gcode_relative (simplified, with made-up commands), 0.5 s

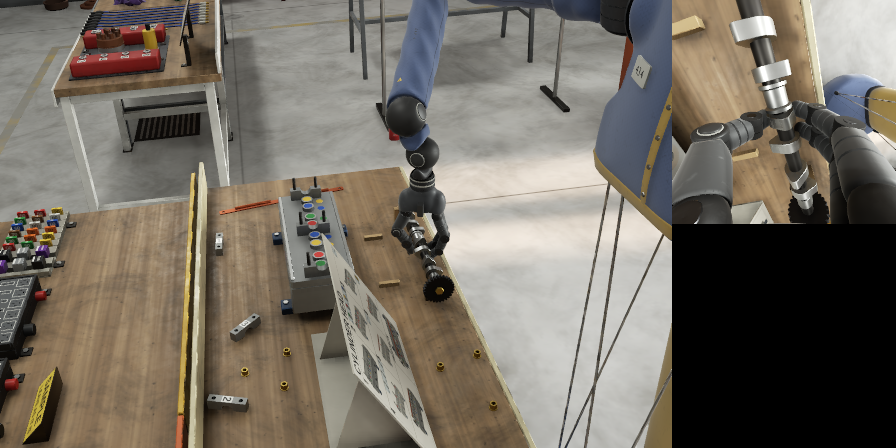R 457 -401 50, 0 -2 -100, -94 35 0, 23, tips 0 -25 176, 15 16 178, -15 25 178. Base. Camera 873 1090 1081, -12 -84 -52, -98 17 -5

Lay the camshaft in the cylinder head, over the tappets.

G91 G1 X0.0 Y0.5 Z37.7 A-0.3 B-0.2 C0.0 S8.4
